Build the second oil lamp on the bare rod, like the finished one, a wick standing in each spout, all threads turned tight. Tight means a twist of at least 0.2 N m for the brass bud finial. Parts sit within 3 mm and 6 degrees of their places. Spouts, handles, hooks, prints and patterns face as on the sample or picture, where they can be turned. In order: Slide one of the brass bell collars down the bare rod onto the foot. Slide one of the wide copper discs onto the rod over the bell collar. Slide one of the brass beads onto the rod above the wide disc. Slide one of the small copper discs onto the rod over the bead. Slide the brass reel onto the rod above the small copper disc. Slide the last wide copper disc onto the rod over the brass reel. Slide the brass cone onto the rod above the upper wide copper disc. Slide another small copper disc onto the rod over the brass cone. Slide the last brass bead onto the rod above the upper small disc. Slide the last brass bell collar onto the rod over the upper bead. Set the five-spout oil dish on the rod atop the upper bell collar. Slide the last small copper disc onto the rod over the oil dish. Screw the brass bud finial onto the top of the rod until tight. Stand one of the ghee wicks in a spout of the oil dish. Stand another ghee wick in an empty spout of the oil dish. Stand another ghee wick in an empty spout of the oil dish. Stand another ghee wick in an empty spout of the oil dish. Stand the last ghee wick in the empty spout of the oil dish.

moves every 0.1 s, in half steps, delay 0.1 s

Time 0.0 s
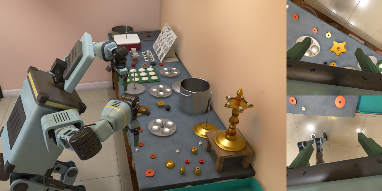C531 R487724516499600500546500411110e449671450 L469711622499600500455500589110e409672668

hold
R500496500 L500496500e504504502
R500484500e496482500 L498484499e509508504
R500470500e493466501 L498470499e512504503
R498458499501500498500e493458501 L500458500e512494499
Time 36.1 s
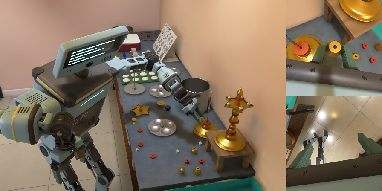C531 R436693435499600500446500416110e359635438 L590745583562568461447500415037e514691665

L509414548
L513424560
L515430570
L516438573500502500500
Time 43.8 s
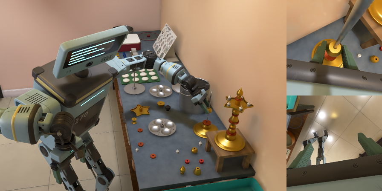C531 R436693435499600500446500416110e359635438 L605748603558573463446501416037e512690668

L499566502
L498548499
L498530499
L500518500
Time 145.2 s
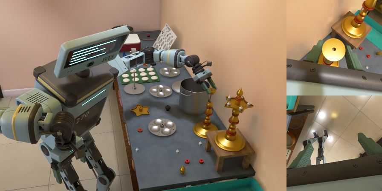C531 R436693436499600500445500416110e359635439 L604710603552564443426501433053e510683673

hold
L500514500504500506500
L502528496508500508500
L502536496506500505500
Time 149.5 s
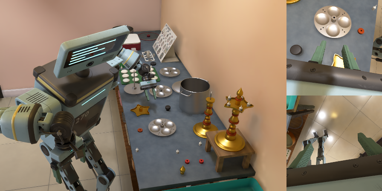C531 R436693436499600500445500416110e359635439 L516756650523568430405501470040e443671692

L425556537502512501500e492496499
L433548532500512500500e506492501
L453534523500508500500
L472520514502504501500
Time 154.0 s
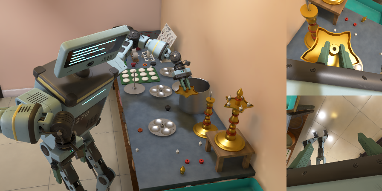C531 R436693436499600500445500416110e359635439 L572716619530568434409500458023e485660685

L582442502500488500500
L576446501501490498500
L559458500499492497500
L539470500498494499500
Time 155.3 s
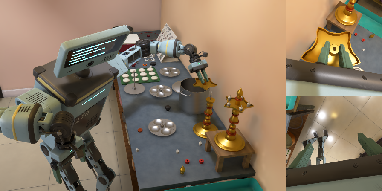C531 R436693436499600500445500416110e359635439 L596702615538568437414500449023e503673678

L528500451
L526500452496500498500
L522498460496500498500
L517498471497500497500
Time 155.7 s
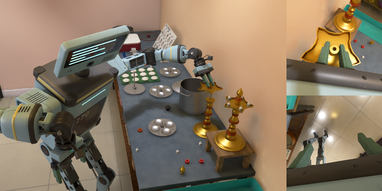C531 R436693436499600500445500416110e359635439 L602702605539565435414500449023e511684671

L508502486
L500506496
L497508501
L499510502
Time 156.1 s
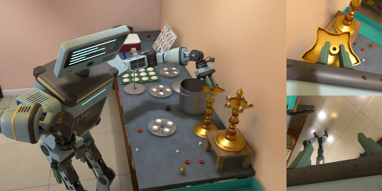C531 R436693436499600500445500416110e359635439 L604703602540564434414500449023e514688668

L499512502
L499510502
L497512501
L497510501
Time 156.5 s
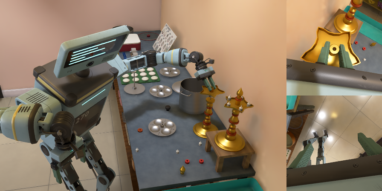C531 R436693436499600500445500416110e359635439 L604707602540564434414501449023e513688669

L497510501
L499510502
L499506502
hold
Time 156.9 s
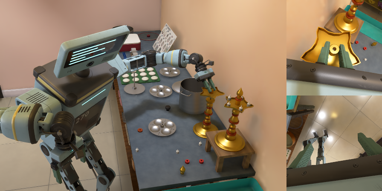C531 R436693436499600500445500416110e359635439 L604709602540564434414501449023e513688670

L497498501
hold
L497500501
L500512500505500504500
L502526496508500506500
L502532496506500505500
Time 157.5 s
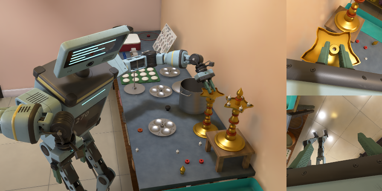C531 R436693436499600500445500416110e359635439 L604711602538566436414500449023e513688669

L500530500
L500526500
L498520499
L498508499
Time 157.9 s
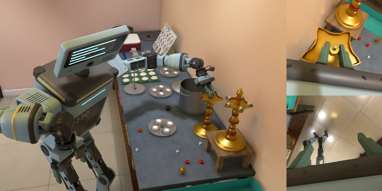C531 R436693436499600500445500416110e359635439 L604718602538568437414500449023e514691668

hold
L500498500
hold
L500500500500500500515
hold
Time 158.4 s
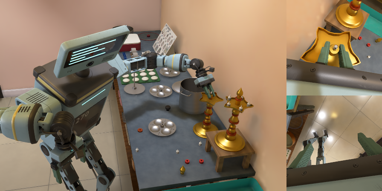C531 R436693436499600500445500416110e359635439 L604719602538568437414500449024e514691668

hold
hold
L499498502
L492484514
L483468528
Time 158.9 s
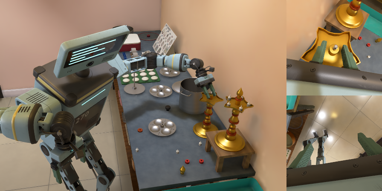C531 R436693436499600500445500416110e359635439 L604718602537568437414500449038e514691668

L473452545
L464442556500502500513
L456452550
L450476539500504500500e447420531
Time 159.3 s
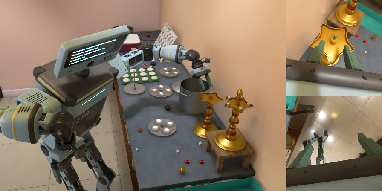C531 R436693436499600500445500416110e359635439 L596707614537568437414500449051e504674677

L438512521500506500500e445434526
L427542507500508500500e446448522
L419558499500510500500
L416560498500512500500
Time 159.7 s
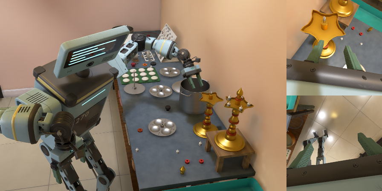C531 R436693436499600500445500416110e359635439 L583712616534568435412500453051e495663681

L417562496500512500500
L418562497500510500500
L418562497499510502500
L417562496501512503500
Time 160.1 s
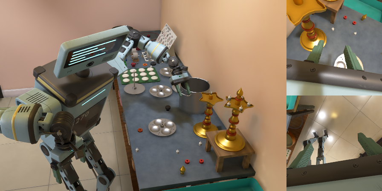C531 R436693436499600500445500416110e359635439 L562727615529568432408500461051e484659685

L417564494502512501500
L417562494500510500500
L416562493500510500500
L417560494500510500500
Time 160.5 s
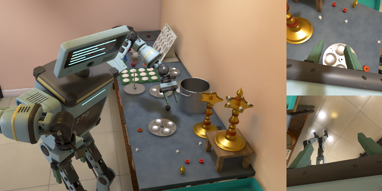C531 R436693436499600500445500416110e359635439 L546739614524568431405500468051e479660687

L416560491500508500500
L416558487502508501500
L415558484502508501500
L415556484499508502500
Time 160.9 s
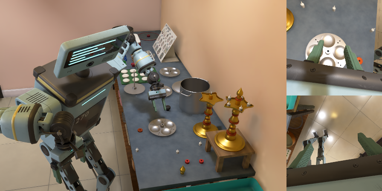C531 R436693436499600500445500416110e359635439 L528753612520568429404501474051e475663689

L415554480499506502500
L416554478502504501500
L418552477502504501500
L423548477500504500500
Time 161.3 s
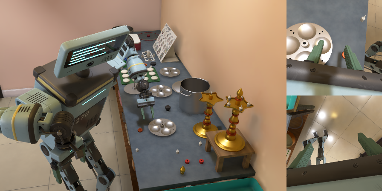C531 R436693436499600500445500416110e359635439 L507766607517568429403501478051e472671691

L440536482500504500500
L458524490
L478512495
hold
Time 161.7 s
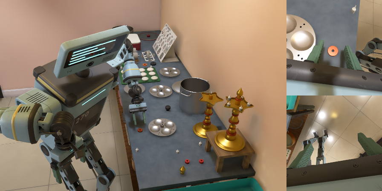C531 R436693436499600500445500416110e359635439 L497771604516568428402501479051e471677692

hold
hold
hold
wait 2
Le493504501
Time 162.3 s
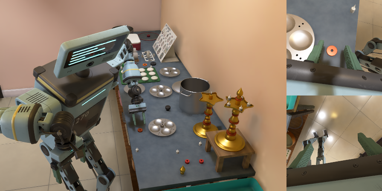C531 R436693436499600500445500416110e359635439 L497772604516568428402501479051e471677692

hold
Le490504502
L500500500
Le483508503
